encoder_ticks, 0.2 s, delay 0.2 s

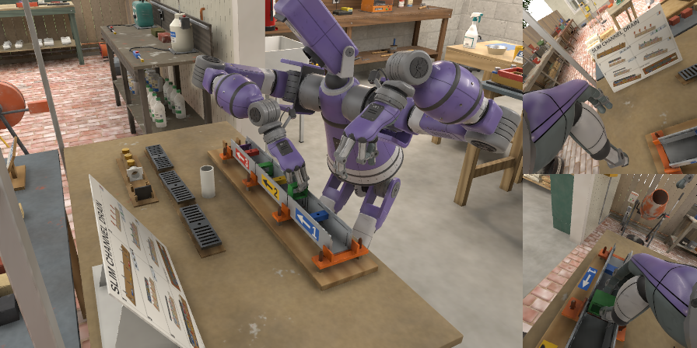R joints 136 28 -103 118 99 -41 25, 374 85 138, -22 6 -97, 37 93 -2, 19, tips 15 30 124, 24 63 126, 6 64 125, -10 43 56. L joints 149 74 -83 106 93 -88 24, 477 324 318, 0 0 -100, -98 17 0, 78, tips 15 0 124, 24 -93 125, 6 -93 125, -10 -40 66. Torso joints 395. Base. Camera 1193 735 728, -63 -61 -47, -69 72 0
3600,2362,877,3392,3179,1580,2333,19,15,30,124,24,63,126,6,64,125,-10,43,56,3741,2888,1099,3254,3109,1051,2320,78,15,0,124,24,-93,125,6,-93,125,-10,-40,66,395,0,0,2048

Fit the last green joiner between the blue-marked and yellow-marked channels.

3597,2361,874,3392,3173,1582,2336,4,16,45,120,23,55,124,6,57,123,-10,43,56,3741,2888,1099,3254,3109,1051,2320,79,15,0,124,24,-94,125,6,-94,125,-10,-41,66,395,0,0,2048
